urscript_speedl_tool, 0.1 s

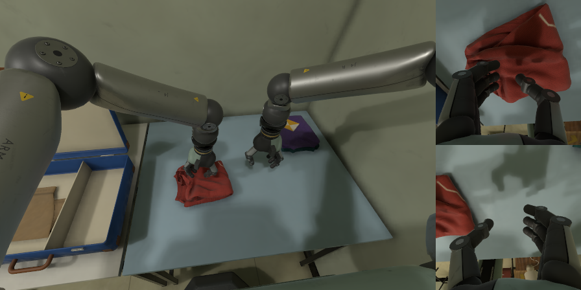R 163 561 409, 1 100 0, 99 -1 12, 53, tips 0 -36 145, 23 35 147, 0 35 147, -23 35 147. L -65 599 383, -13 99 4, 94 13 -33, 28, tips 0 22 144, 23 -23 146, 0 -23 146, -23 -24 146. Base. Head -7 49. Camera 1431, 0 75 66, 100 0 0

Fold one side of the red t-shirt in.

speedl(in_tool([0.000, 0.000, 0.000, 0.00, 0.00, 0.00]), a=5) # right
rq_move(145) # right
set_thumb([0.000, 0.000, 0.000]) # right
set_index([0.000, 0.000, 0.000]) # right
set_middle([0.000, 0.000, 0.000]) # right
set_ring([0.000, 0.000, 0.000]) # right
speedl(in_tool([-0.001, 0.006, 0.044, 0.00, 0.00, 0.00]), a=5) # left
rq_move(212) # left
set_thumb([0.000, 0.000, 0.000]) # left
set_index([0.000, 0.000, 0.000]) # left
set_middle([0.000, 0.000, 0.000]) # left
set_ring([0.000, 0.000, 0.000]) # left
set_base([0.000, 0.000, 0.00])
set_head([0.00, 0.00])
